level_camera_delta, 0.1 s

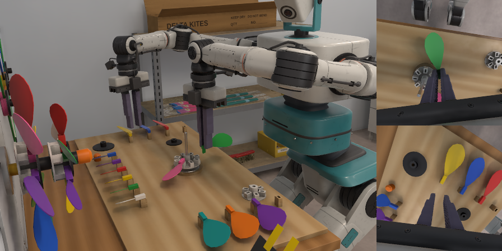R -200 442 1328, 4 100 -4, 73 0 68, 22. L 32 434 1099, 1 100 -1, 64 -2 -77, 8. Base. Camera 533, -1 33 95, 100 4 0

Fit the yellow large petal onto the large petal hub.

R478507533500532500500 L468504541501458501499 B500500500
